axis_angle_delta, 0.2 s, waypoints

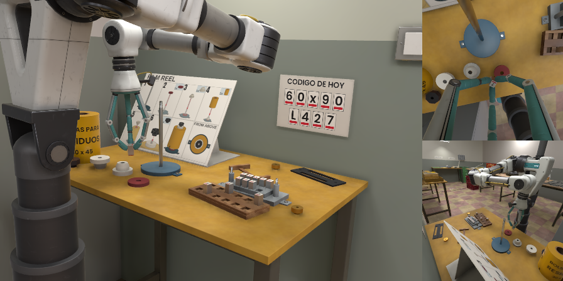R 301 123 900, 4 -5 -100, -61 -79 1, 14, tips 0 -12 199, 12 6 199, -13 6 199. Base. Camera -329 -737 1162, 73 65 -23, 67 -74 3

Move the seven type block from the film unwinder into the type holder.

position: 2.4 -8.6 0.0; rotation: 0.10 0.01 -1.00 34.7; gripper: 0.0; thumb: 0.0 0.0 0.0; index: -0.4 -0.1 -0.1; middle: 0.4 -0.2 -0.1
base: 0.0 0.0 0.0
